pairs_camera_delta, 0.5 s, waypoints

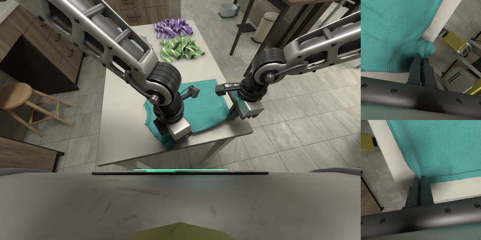R 191 -14 450, -3 50 86, -20 -85 49, 3. L -9 55 390, 12 57 81, 52 66 -54, 4. Base. Head 0 62. Camera 1268, 0 -47 -88

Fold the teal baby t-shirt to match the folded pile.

R: position x=-2 y=-15 z=+1 rotation rx=-1.6 ry=-1.4 rz=+0.5 grip=-3 | L: position x=-9 y=-50 z=+2 rotation rx=-4.6 ry=+9.5 rz=+6.4 grip=+2 | base forward=+0 left=+0 turn_left=+0.0
